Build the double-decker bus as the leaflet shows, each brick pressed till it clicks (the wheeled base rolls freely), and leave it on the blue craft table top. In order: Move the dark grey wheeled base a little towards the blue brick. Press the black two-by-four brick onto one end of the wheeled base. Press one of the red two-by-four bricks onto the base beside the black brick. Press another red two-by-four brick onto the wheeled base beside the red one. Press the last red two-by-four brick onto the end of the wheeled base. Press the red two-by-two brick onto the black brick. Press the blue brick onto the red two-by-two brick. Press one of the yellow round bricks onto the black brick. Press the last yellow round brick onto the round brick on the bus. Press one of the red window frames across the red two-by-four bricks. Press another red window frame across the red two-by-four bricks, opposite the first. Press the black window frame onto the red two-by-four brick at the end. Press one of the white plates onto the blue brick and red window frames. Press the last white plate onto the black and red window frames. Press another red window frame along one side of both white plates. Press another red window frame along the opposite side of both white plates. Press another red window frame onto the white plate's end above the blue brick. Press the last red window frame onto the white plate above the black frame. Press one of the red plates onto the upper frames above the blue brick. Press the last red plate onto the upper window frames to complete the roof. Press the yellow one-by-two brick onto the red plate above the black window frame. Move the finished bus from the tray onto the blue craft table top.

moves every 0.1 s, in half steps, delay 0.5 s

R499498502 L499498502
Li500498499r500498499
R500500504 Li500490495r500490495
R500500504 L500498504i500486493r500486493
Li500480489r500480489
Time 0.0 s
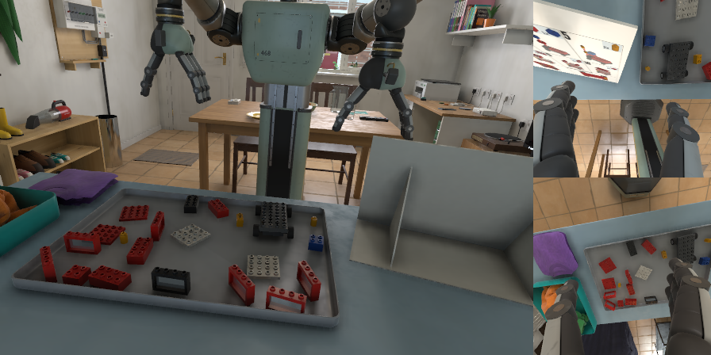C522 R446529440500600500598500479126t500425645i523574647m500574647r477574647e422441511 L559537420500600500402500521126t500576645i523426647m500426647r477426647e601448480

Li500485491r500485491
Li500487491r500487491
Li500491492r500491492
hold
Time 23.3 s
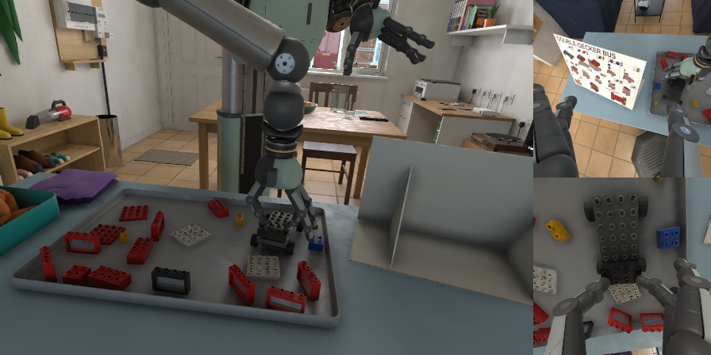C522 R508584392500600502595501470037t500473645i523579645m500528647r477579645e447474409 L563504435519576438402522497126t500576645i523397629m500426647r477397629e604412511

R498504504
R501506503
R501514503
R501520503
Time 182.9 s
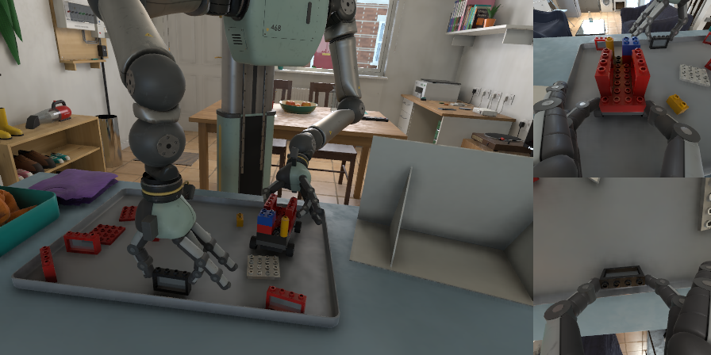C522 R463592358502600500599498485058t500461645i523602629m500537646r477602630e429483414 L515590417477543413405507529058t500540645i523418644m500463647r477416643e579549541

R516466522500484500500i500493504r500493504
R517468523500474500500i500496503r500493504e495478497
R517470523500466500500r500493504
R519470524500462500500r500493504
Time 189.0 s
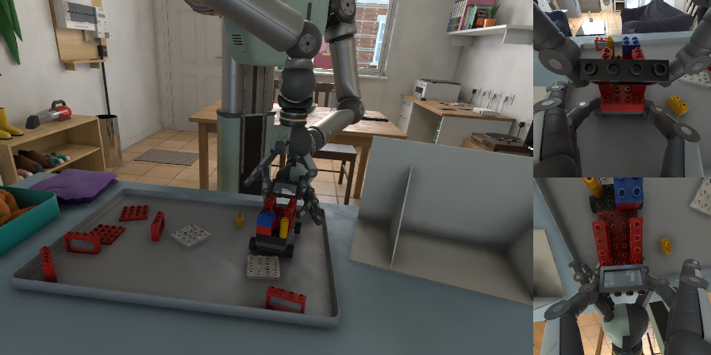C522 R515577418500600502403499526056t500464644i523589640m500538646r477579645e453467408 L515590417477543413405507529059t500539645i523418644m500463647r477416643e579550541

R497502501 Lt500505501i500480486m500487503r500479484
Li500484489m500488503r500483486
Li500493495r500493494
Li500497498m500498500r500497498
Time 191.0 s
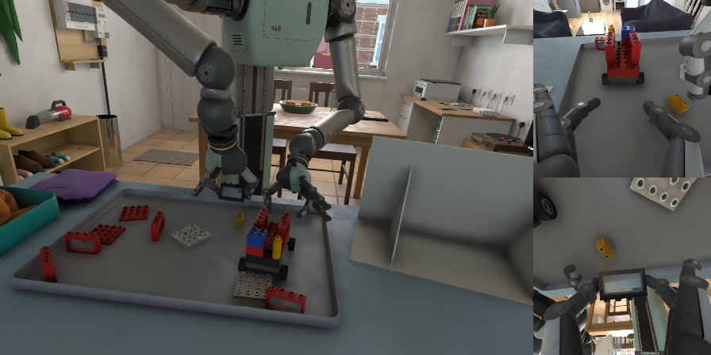C522 R479586426511588546403500524058t500462645i523589640m500538647r477577645e419474418 L516590417477543413405508529069t500544645i523399630m500457647r477398629e579550541

R495508504 Lm500499500
hold
R499498502499500502500
R499498502
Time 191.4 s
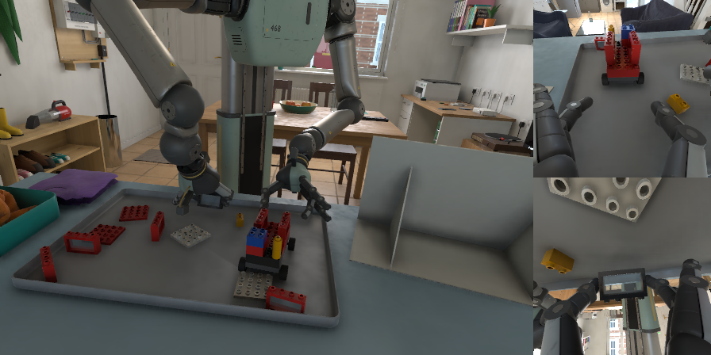C522 R468593429514575565402499522058t500462645i523589640m500538647r477577645e422479417 L516590417477543413405508529086t500553645i523399630m500449647r477398629e579550541

hold
hold
R501502503501500503500 L497490489500498500500
R501508503t500511498m500482497 L491484475500496500500
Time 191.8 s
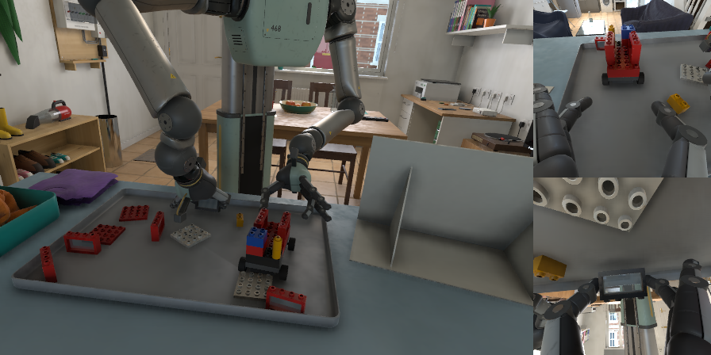C522 R467594429514574565402499522058t500462645i523589640m500538647r477577645e423480416 L516590417477543413405508529087t500553645i523399630m500448647r477398629e579550541

R501508503501500503500 L484488453500494500500
R501506503m500483497 L481494438t500498500m500501500
R499506502t500510499 L483500437500498500500t500495500m500505500
R499504502 L487506448
R501502503m500484498 L490508463m500505500e479488459
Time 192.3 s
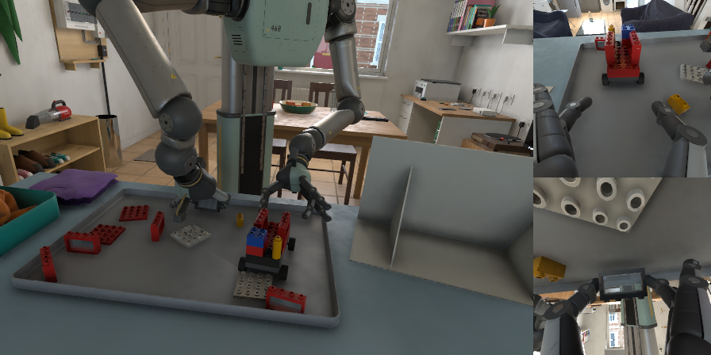C522 R467595429513574566402497522058t500462645i523589640m500538647r477577645e424481416 L515589416478543413404508528087t500553645i523399630m500448647r477398629e577550539

R502502501 L496506478t500496500m500504500
R501502498 L498502490t500493500m500507500
Lt500491500m500509500
R499502497 Lt500491500m500511500
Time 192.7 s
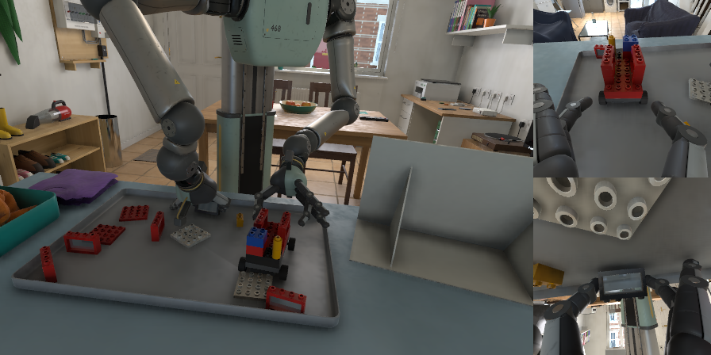C522 R467597429512574566402497522058t500462645i523589640m500538647r477577645e425482416 L511589403480543412404508526083t500551645i523399630m500451647r477398629e569548529

R499502497 Lt500492500m500505500
R499502497 L502498501t500502500m500505500
R500500496 Lt500499499i500499499m500505499
R500500496 L502500501t500495499i500502501m500510498r500504503
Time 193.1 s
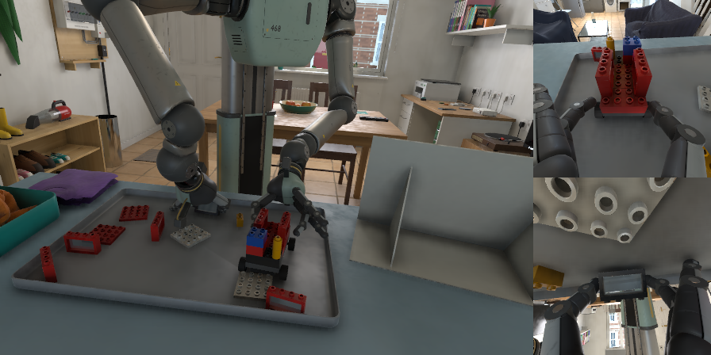C522 R467597429512574566402497522058t500462645i523589640m500538647r477577645e426482416 L510590398480543412404508526071t500546645i523399630m500457647r477398629e567547525

R499500497 L499502502t500490499i500505504m500513498r500506505
Li500507506r500506505
R500498500 Lt500489499i500506504m500514498r500506505
Lt500490499i500504503r500506505
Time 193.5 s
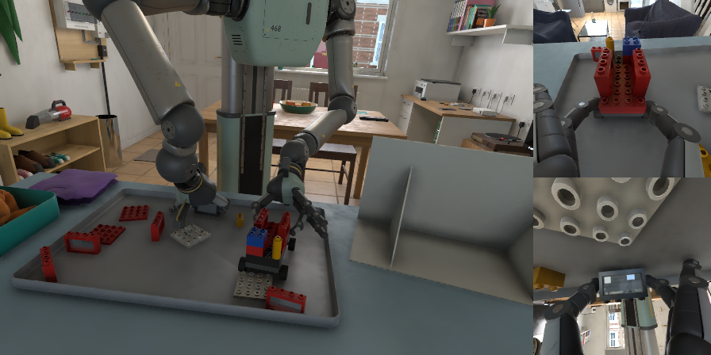C522 R467597428512574566402497521058t500462645i523589640m500538647r477577645e426482415 L510590398480543412404508526062t500542645i523399630m500462647r477398629e567547525

Li500503502r500507505
Li500505503r500507504
Li500503502r500504503
Li500503502r500505503
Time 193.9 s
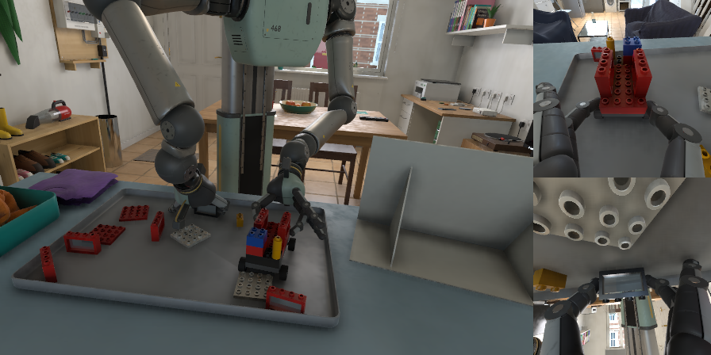C522 R467597427512574566402497522058t500462645i523589640m500538647r477577645e427482415 L510591398480543412404507526059t500541645i523406637m500464646r477403634e567547525

Li500503502r500506503
Li500502501r500502501
Lr500502501
Lr500503502
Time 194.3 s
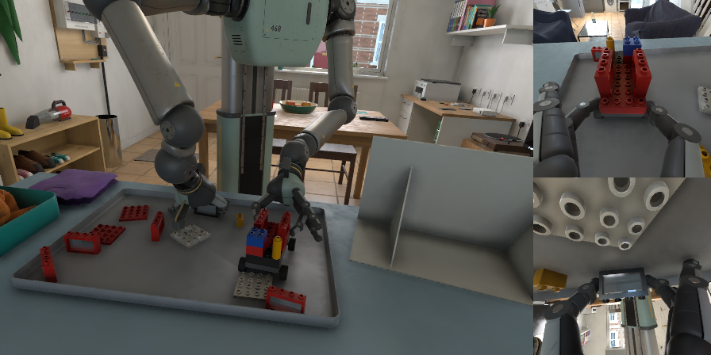C522 R467597427512574566402497522058t500462645i523589640m500538647r477577645e427482415 L510591398480543412404507526059t500540645i523412640m500464646r477412640e567547525

Rt500507499m500488498 Lt500489499i500501500m500517497r500503501
Rt500502500m500496500 Lt500483497m500526494r500501500
Rt500499500m500501500 Lt500482497i500503501m500527493r500501500
Lt500481497i500504502m500528493r500503501
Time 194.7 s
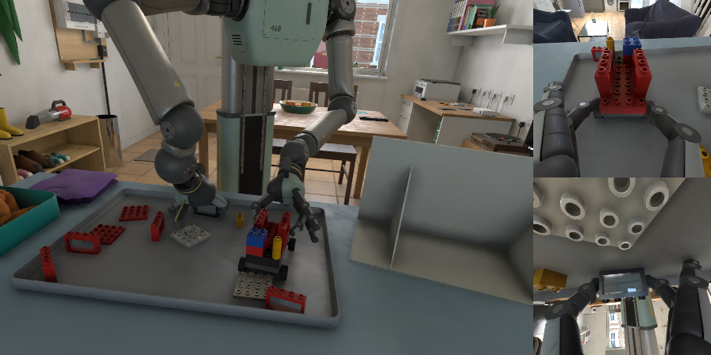C522 R467597427512574566402497522058t500462645i523589640m500538647r477577645e427482415 L510591398480543412404507526059t500540645i523414642m500464646r477415642e567547525

Rt500499500m500501500 Li500505502r500504502
Rt500499500
Rt500497500m500503500 Li500504502
Rt500492500i500504497m500507500r500508496
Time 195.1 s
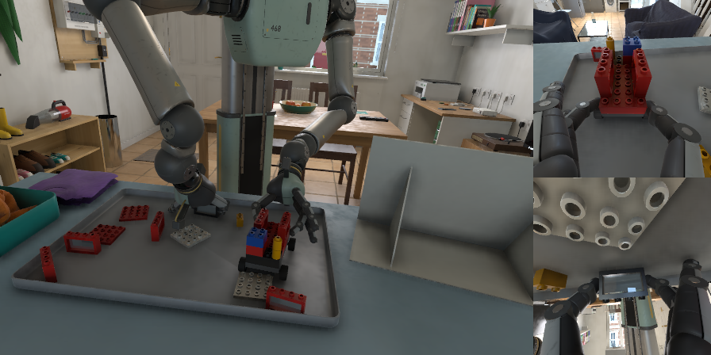C522 R467597427512574566402497522060t500461645i523589640m500539647r477577645e427482415 L510591398480543412404507526058t500540645i523416642m500464646r477418643e567547525

Rt500492500i500509493r500514493
Rr500514492
Rt500497500i500506495r500513491
Ri500505496r500512491
